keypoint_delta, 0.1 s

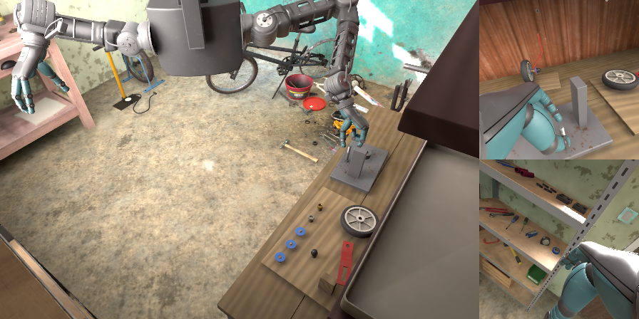R -561 479 757, 12 99 -8, -49 -1 -87, 96, tips 15 -12 123, 21 106 124, 4 106 125, -13 107 122. L 348 792 845, -20 91 -36, -84 3 55, 15, tips 15 -26 124, 16 -68 125, 6 -43 74, -10 -40 66. Base. Camera 882, -4 70 71, 100 6 0

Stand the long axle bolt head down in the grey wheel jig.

R500500500 L500504500496499503504499498t500500500i500500500m500500500r500499500 B500500500
